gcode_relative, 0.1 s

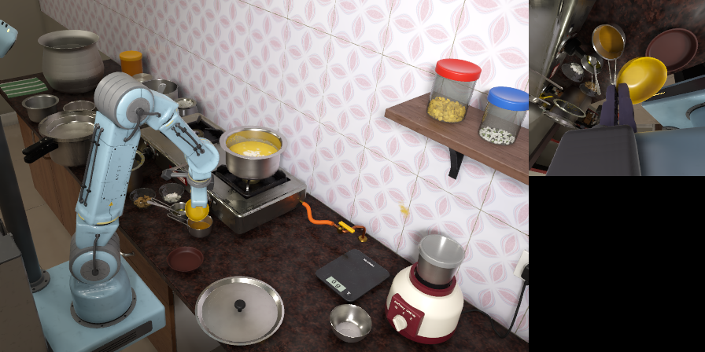R 408 80 187, 10 30 -95, -50 -81 -31, 3. Base. Camera -242 -935 1061, 56 62 -55, 77 -64 6

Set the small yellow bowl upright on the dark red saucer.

G91 G1 X-11.7 Y-3.2 Z-15.2 A-4.4 B2.0 C-1.4 S0.3
